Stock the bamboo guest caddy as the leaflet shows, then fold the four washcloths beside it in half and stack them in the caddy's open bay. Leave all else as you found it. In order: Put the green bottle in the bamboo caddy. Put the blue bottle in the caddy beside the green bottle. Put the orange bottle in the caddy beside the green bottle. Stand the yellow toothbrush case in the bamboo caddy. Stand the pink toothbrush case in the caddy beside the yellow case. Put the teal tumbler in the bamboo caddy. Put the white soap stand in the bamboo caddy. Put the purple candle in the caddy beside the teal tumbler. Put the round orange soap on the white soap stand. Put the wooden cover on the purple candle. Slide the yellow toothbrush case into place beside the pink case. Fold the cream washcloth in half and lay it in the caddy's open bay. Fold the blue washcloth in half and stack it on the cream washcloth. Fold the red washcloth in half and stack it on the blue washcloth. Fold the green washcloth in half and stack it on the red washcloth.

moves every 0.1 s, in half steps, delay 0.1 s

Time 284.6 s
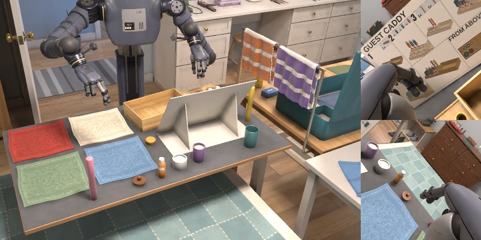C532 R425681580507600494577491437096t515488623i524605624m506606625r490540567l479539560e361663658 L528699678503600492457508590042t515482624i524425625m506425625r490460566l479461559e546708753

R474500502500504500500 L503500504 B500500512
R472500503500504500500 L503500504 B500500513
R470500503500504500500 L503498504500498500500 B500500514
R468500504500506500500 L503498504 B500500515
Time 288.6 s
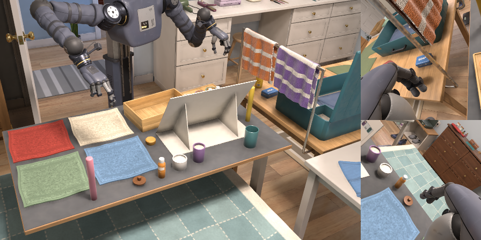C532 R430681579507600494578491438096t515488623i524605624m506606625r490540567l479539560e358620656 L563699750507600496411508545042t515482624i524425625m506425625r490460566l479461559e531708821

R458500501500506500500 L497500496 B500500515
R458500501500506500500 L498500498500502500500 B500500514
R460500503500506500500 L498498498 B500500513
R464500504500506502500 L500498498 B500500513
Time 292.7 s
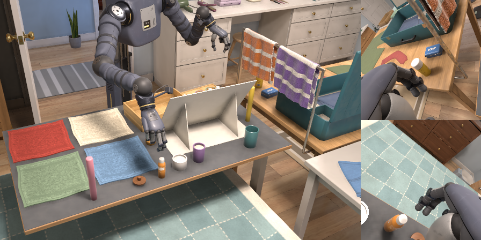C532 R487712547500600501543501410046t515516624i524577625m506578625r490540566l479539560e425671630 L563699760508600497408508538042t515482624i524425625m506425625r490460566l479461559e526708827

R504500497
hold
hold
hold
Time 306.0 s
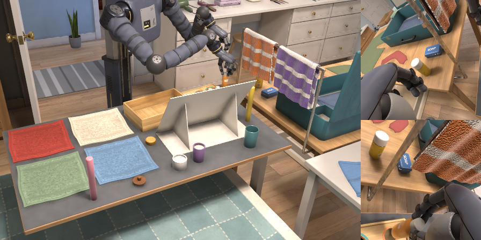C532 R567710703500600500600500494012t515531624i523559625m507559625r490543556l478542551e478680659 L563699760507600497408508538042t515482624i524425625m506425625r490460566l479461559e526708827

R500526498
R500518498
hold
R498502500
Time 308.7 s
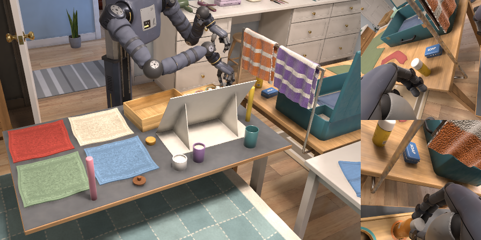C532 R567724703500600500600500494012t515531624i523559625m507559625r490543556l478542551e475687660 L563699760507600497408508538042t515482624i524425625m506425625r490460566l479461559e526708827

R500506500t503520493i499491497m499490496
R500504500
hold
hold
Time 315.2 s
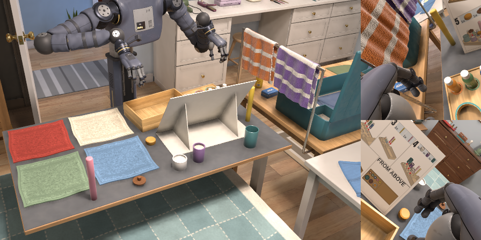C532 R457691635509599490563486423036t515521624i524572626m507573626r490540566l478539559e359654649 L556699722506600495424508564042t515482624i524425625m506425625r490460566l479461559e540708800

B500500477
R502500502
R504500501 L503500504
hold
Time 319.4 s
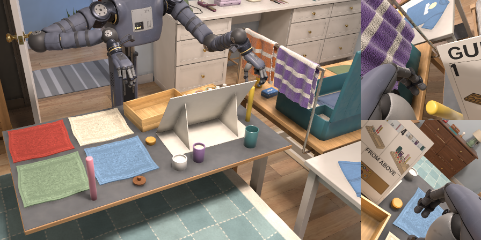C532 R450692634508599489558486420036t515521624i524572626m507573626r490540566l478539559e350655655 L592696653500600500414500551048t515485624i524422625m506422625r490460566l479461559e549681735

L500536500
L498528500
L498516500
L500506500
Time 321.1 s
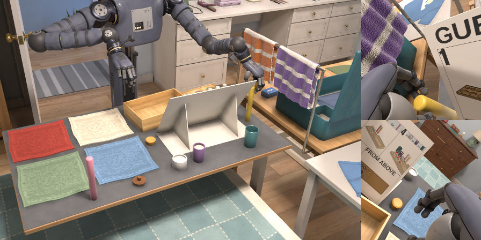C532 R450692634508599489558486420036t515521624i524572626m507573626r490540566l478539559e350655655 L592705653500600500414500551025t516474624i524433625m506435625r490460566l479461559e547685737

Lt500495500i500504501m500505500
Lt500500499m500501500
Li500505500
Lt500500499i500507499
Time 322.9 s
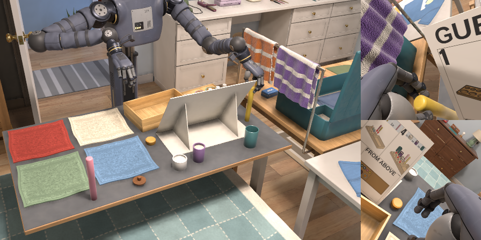C532 R450692634508599489558486420036t515521624i524572626m507573626r490540566l478539559e350655655 L592705653500600500414500551017t515471624i524439625m507439625r490459558l479460552e547685737

L501472504
L499464506m499508497r500498499l500499499e512484500
L497462509
L496464513
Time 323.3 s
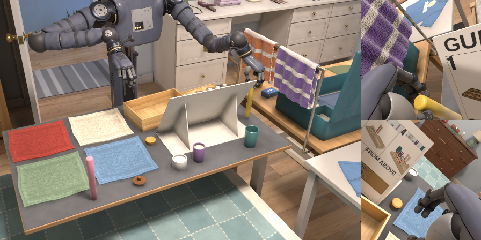C532 R450691634508599489558486420036t515521624i524572626m507573626r490540566l478539559e350655655 L592698654500600500414500551017t515471624i524438626m506439625r490458556l478458551e549683737

L490466522500502500500
L481470534500504500500
L474480547500506500500t502483495i498509497
L467486556502508502500t502481495i498510497m500509496
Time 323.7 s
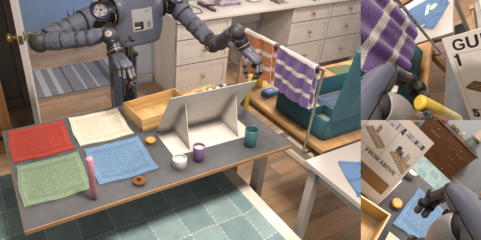C532 R450692634508599489558486420036t515521624i524572626m507573626r490540566l478539559e350655655 L589691660500600500415501552017t515471624i524438626m506439625r490457556l478458551e551683739

L466488559502508502500t502479493i498511496m500510495
L465488557500508500500t502478493m499511495
L462490551500510500500
L457492542502510502500
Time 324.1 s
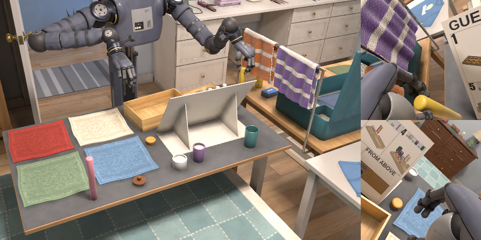C532 R450692634508599489558486420036t515521624i524572626m507573626r490540566l478539559e350655655 L582689672501600499418501558017t515471624i524439625m506440625r490457556l478458551e552689748

L452494529502510502500
L445496512500514502500
L440498494500516502500t502481494i498509497m500508496
L434500485502516500500t502483495i498508497m500507497r499500500
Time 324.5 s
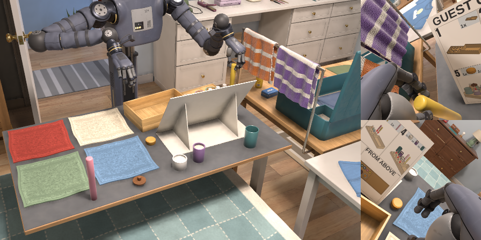C532 R450691634508599489558486420036t515521624i524572626m507573626r490540566l478539559e350655655 L570687677500600499424501565017t515471624i524439625m505440625r490457556l478458551e551693752

L434500481502516500500t502485495
L433500479500516502500
L434498481500516502500
L434500483500516500500e485502482
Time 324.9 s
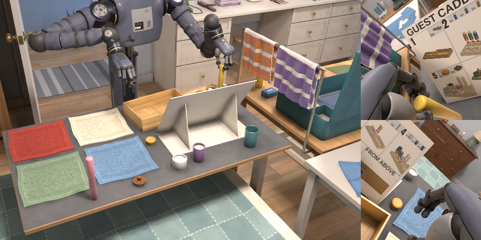C532 R450692634508599489558486420036t515521624i524572626m507573626r490540566l478539559e350655655 L556688673500600500432500574017t515471624i524438625m505440625r490457556l478458551e546695748

L435500487500516500500e487504486
L438502495500514500500e495502495
L444504504500512502500e505498503
L447506513500512502500e501504506
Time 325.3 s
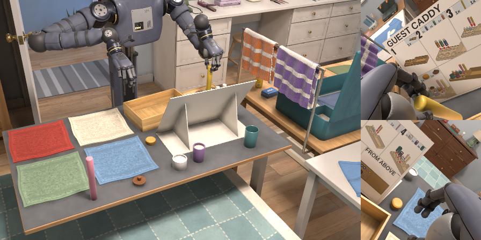C532 R450691634508599489558486420036t515521624i524572626m507573626r490540566l478539559e350655655 L541688671501600500441500581017t515471624i524438625m505440625r490457556l478458551e544696745

L448506517500512500500t500484496i499508498
L448508517500512500500
L458510515500508502500
L470514513500506502500
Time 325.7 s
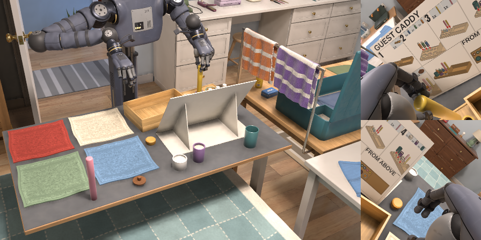C532 R450692634508599489558486420036t515521624i524572626m507573626r490540566l478539559e350655655 L530690674500600500449500586017t515471624i524439626m505440625r490457556l478458551e543698746

L483516509
L493518505
L498516502
L500510500
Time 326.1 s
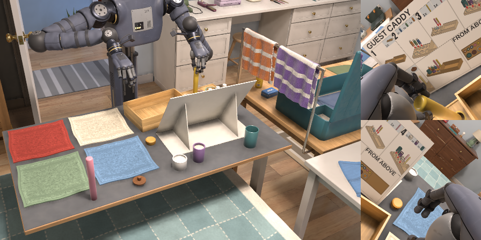C532 R450691634508599489558486420036t515521624i524572626m507573626r490540566l478539559e350655655 L527693676500600500450500587017t515471624i524439626m505440625r490457556l478458551e541700748

hold
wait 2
L500502502
L500504502
L500504500498500500500
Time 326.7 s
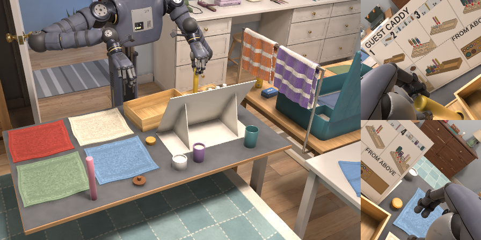C532 R450692634508599489558486420036t515521624i524572626m507573626r490540566l478539559e350655655 L527694676500600500450500587017t515471624i524439626m505440625r490457556l478458551e541701749

L502506500
L502508500498500500500
L500506500
L500504500498500500500
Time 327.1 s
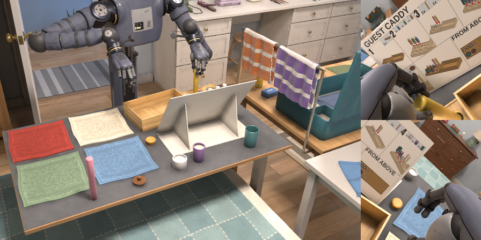C532 R450692634508599489558486420036t515521624i524572626m507573626r490540566l478539559e350655655 L527696676499600499450501587017t515471624i524439626m505440625r490457556l478458551e540702751

hold
L500502502
hold
L500500500
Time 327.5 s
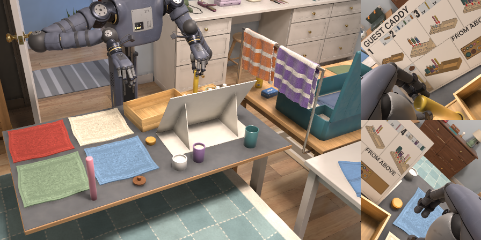C532 R450692634508599489558486420036t515521624i524572626m507573626r490540566l478539559e350655655 L527697676499600498450501587017t515471624i524439626m505440625r490457556l478458551e540703752

hold
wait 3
L498502500
L498504500
L498506500
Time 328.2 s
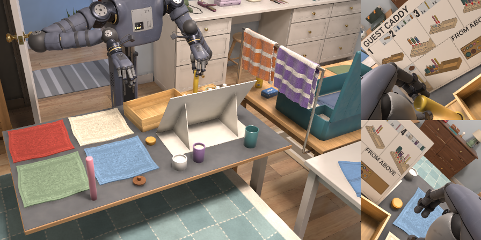C532 R450691634508599489558486420036t515521624i524572626m507573626r490540566l478539559e350655655 L527697676499600498450501587017t515471624i524439626m505440625r490457556l478458551e540703752

L500508500
L500510500
L500510500
L500510500
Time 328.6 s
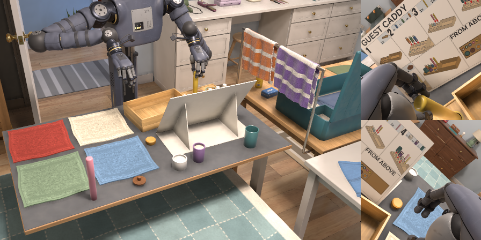C532 R450692634508599489558486420036t515521624i524572626m507573626r490540566l478539559e350655655 L527699676499600498450501587017t515471624i524439626m505440625r490457556l478458551e540704753

hold
L500504500
hold
hold
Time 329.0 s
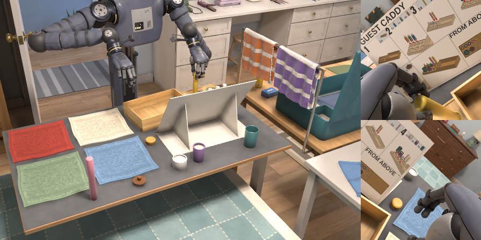C532 R450692634508599489558486420036t515521624i524572626m507573626r490540566l478539559e350655655 L527700676499600498450501587017t515471624i524439626m505440625r490457556l478458551e540704754

hold
L500502502
L500504502
L500506500
L500508500
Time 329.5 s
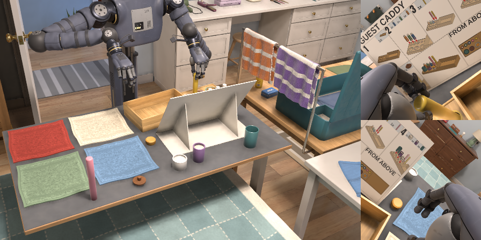C532 R450692634508599489558486420036t515521624i524572626m507573626r490540566l478539559e350655655 L527701676499600498450501587017t515471624i524439626m505440625r490457556l478458551e539705754

L500510500
L500510500
L500508500
hold
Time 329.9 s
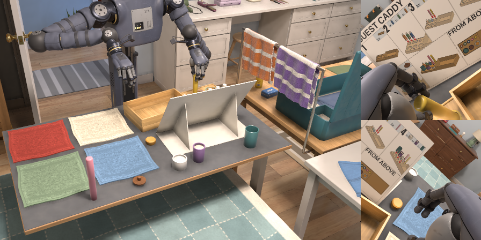C532 R450692634508599489558486420036t515521624i524572626m507573626r490540566l478539559e350655655 L527703676499600498450501587017t515471624i524439626m505440625r490457556l478458551e539705756

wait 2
L500500502t501492498i499504499m500503499
Lt500501500i500501500m500501500
L500500500t500502500i500499500m500499500
Lt500502500i500497500m500497500
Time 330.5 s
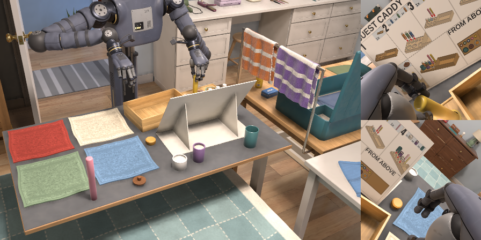C532 R450691634508599489558486420036t515521624i524572626m507573626r490540566l478539559e350655655 L527703676499600498450501587019t515473624i524438626m505439625r490457556l478458551e539706756

Lt500503500i500496500m500496500
Lt500507500i500490500m500490500r500501502l500501501
Lt500513500i500485500m500484500r501503503l501503503
Lt500510500r500502506l500501504
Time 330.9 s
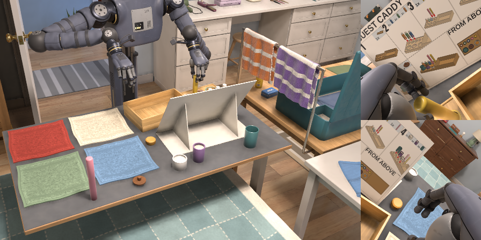C532 R450692634508599489558486420036t515521624i524572626m507573626r490540566l478539559e350655655 L527704676499600498450501587031t515478624i524431626m505432625r490458557l478459551e539706756

Lm501492500r500501504l501501503
Lr500500503l500499504
Lr500500502l501501504
Lr500500502l501501504
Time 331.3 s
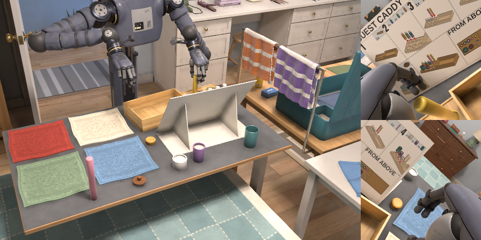C532 R450692634508599489558486420036t515521624i524572626m507573626r490540566l478539559e350655655 L527704676499600498450501587050t514486624i524421626m506421625r490460562l478460556e539706756

Lr500500502
Lr500500502
Lr500500502
Lr500500502
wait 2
L500492500
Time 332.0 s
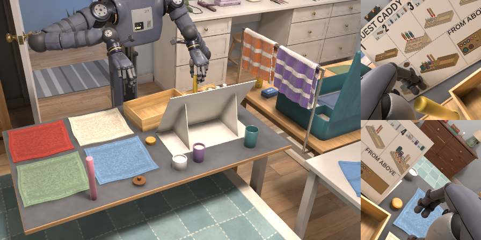C532 R450692634508599489558486420036t515521624i524572626m507573626r490540566l478539559e350655655 L527704676499600498450501587050t514486624i524421626m506421625r490460566l479461559e539706756

L500482500
L500470500
L500464500
L502460500
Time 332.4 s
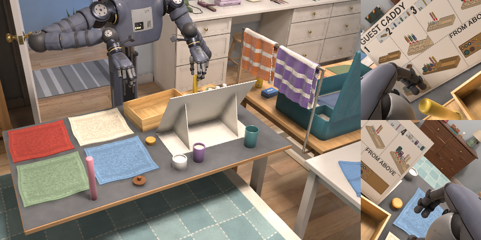C532 R450691634508599489558486420036t515521624i524572626m507573626r490540566l478539559e350655655 L527699676499600498450501587050t514486624i524421626m506421625r490460566l479461559e540704754

L504458497
L513456492
L526458483500500498500
L544462470498500498500
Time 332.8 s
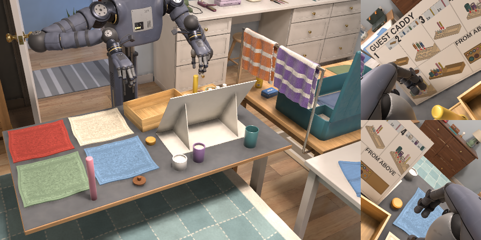C532 R450691634508599489558486420036t515521624i524572626m507573626r490540566l478539559e350655655 L529689674500600498450501587050t514486624i524421626m506421625r490460566l479461559e541700748

L560464459496500499500
L567466454495500497500
L569466452
L569466453497500496500
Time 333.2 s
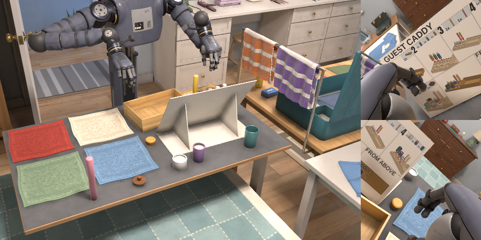C532 R450691634508599489558486420036t515521624i524572626m507573626r490540566l478539559e350655655 L542682665501600496450504587050t514486624i524421626m506421625r490460566l479461559e545692743

L567466454495500497500
L569468453495500497500
L569468452495500497500
L568474448498502498500
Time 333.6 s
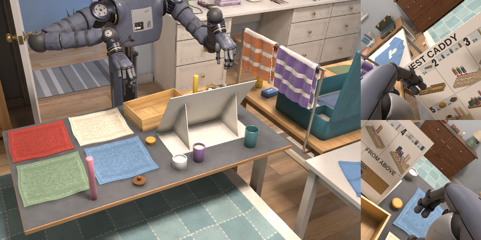C532 R450691634508599489558486420036t515521624i524572626m507573626r490540566l478539559e350655655 L557674654503600494451506587050t514486624i524421626m506421625r490460566l479461559e549683738

L565482444502504500500e514442475
L565492440506504501500e518428477
L567496440507504503500e509424468
L563498442507504505500e493424461
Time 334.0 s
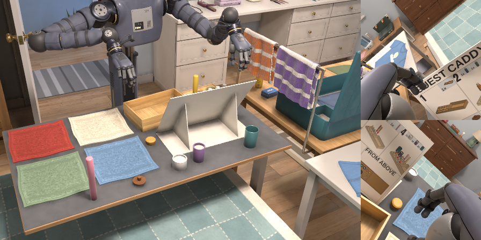C532 R450692634508599489558486420036t515521624i524572626m507573626r490540566l478539559e350655655 L572671642502600498453503588050t514486624i524421626m506421625r490460566l479461559e552670732

L556500446507504503500
L545500456504504501500
L531500468502504502500
L523498478502502500500
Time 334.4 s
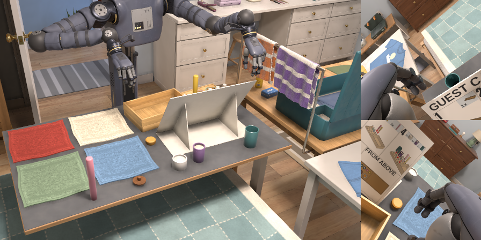C532 R450692634508599489558486420036t515521624i524572626m507573626r490540566l478539559e350655655 L583671631498600503456496590050t514486624i524421626m506421625r490460566l479461559e549652722

L521498480502502500500
L519500482
hold
L504500497
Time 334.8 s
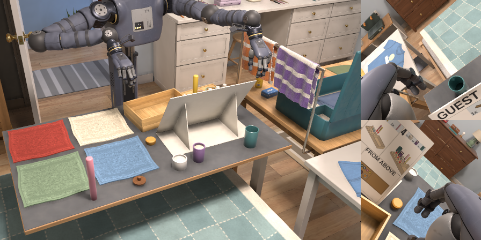C532 R450692634508599489558486420036t515521624i524572626m507573626r490540566l478539559e350655655 L587671628497600505457495590050t514486624i524421626m506421625r490460566l479461559e542637717

L504502499
L502500500502500500500
Le487480496
hold
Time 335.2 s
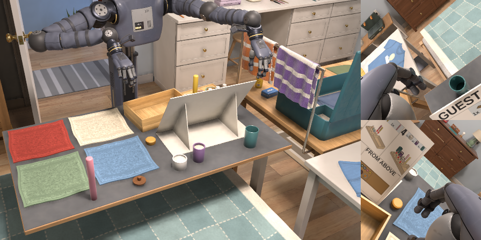C532 R450691634508599489558486420036t515521624i524572626m507573626r490540566l478539559e350655655 L588671627498600505457494590050t514486624i524421626m506421625r490460566l479461559e540633715

hold
hold
hold
hold
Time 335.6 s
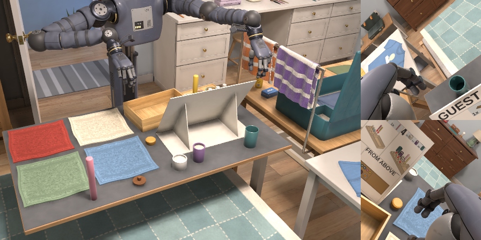C532 R450692634508599489558486420036t515521624i524572626m507573626r490540566l478539559e350654656 L587671627498600505457494590050t514486624i524421626m506421625r490460566l479461559e540633715

B500500499
R498500500 L500500502 B500500498
R496500501 L503500504 B500500497
L505500505 B500500496
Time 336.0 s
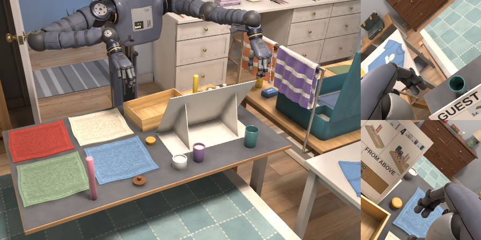C532 R449692634508599489558486420036t515521624i524572626m507573626r490540566l478539559e350654656 L587671627498600505458494590050t514486624i524421626m506421625r490460566l479461559e540633715

R496500501500502500500 L505500505500498500500 B500500495
L507500507 B500500495
R496500499 L508500509500498500500 B500500494
L510500512 B500500493
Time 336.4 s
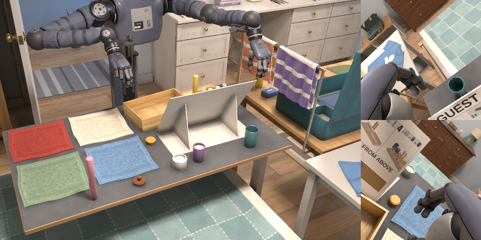C532 R446692634508599489556486418036t515521624i524572626m507573626r490540566l478539559e348653657 L587671626498600505458494591050t514486624i524421626m506421625r490460566l479461559e541636715

R496498501 L511500514500498500500 B500500492
R496498501500502500500 L513500514500496500500 B500500491
R496500501 L515500516500496500500 B500500490
R496500501 L517500517 B500500489
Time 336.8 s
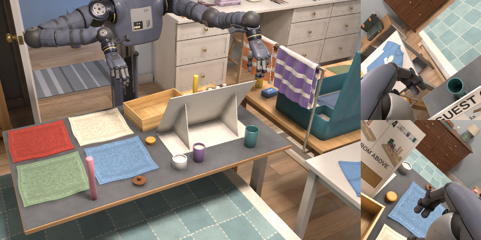C532 R442691634508599489553486416036t515521624i524572626m507573626r490540566l478539559e344652660 L585671625498600505458495591050t514486624i524421626m506421625r490460566l479461559e544640714

R496500501 L518500521500496500500 B500500488
R496500501 L520498523 B500500487
L523500525500496500500e523516518 B500500487
R498500500 L523500526500494500500e528514520 B500500486
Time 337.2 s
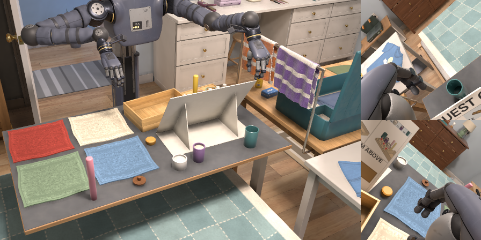C532 R436692634507599488550486414036t515521624i524572626m507573626r490540566l478539559e340651664 L585671624498600505459495591050t514486624i524421626m506421625r490460566l479461559e546645714

R498500500500502500500 L525500528500494502500 B500500485
R496498501 L525500528500494502500 B500500484
L527502530500494500500 B500500484
R496500501 L530498531500494500500 B500500483
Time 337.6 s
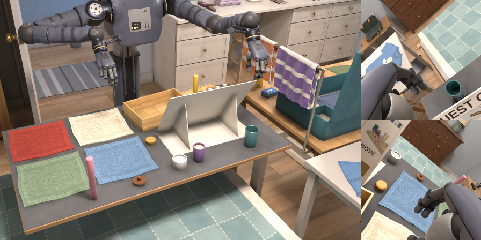C532 R430691634507599488545486412036t515521624i524572626m507573626r490540566l478539559e335651669 L584671623498600505459495591050t514486624i524421626m506421625r490460566l479461559e549648713

L532500535500494500500 B500500483
R498500500 L532500535500494500500 B500500482
R498500500 L533500537500494500500 B500500481
R496500501500502500500 L535500537500494500500 B500500480
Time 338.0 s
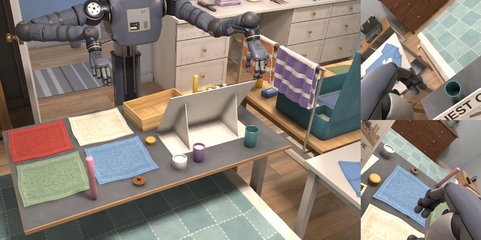C532 R422692635506599488540486409036t515521624i524572626m507573626r490540566l478539559e330650676 L583671623498600505460495591050t514486624i524421626m506421625r490460566l479461559e552652713

R496500501 L537500536500492500500 B500500480
L537500538500492500500 B500500479
R498498500 L538498542500492500500 B500500479
L540500544502492500500 B500500478
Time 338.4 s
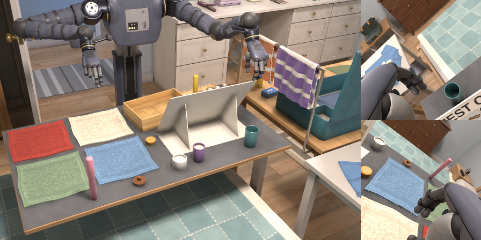C532 R413692636505599487533486407036t515521624i524572626m507573626r490540566l478539559e324650683 L583671622498600504460495592050t514486624i524421626m506421625r490460566l479461559e554656711

R498500502 L542500543502492500500 B500500478
L542500543500492502500 B500500477
R498500500 L542500545500490502500 B500500477
R498500500 L542500545500490500500 B500500477
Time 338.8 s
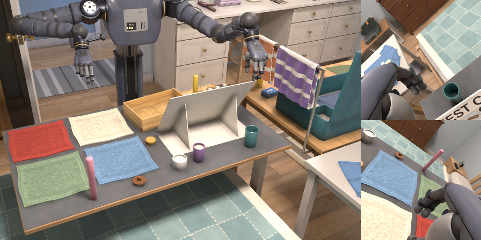C532 R404692639504599487527486405036t515521624i524572626m507573626r490540566l478539559e318649692 L582671622498600505461495592050t514486624i524421626m506421625r490460566l479461559e556659710

L545500547500490500500 B500500477
R498498500500502500500 L545500547500492500500 B500500476
R498498500 L545500547500492500500 B500500475
R498500502 L545500547500490500500 B500500475
